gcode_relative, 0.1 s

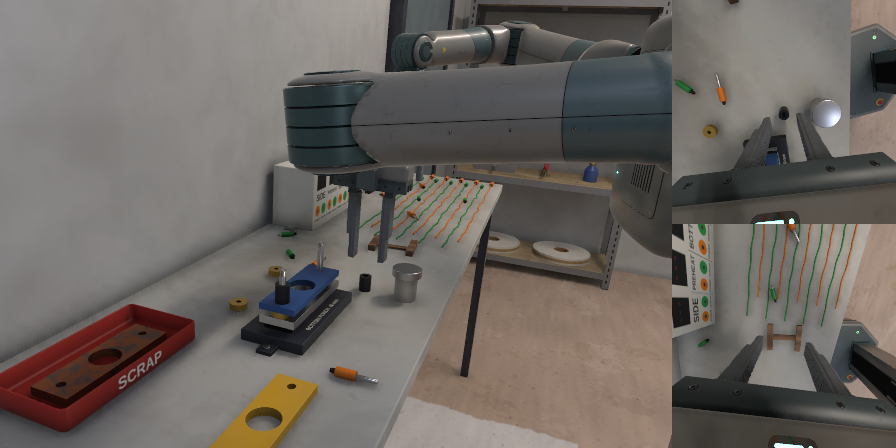R 483 -373 967, 0 0 -100, -99 16 0, 72. L 504 -90 874, 0 0 -100, -99 16 0, 44. Base. Camera 381 786 1194, 20 -94 -29, -97 -22 6

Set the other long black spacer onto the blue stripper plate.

T2 G91 G1 X-0.1 Y0.1 Z-0.4
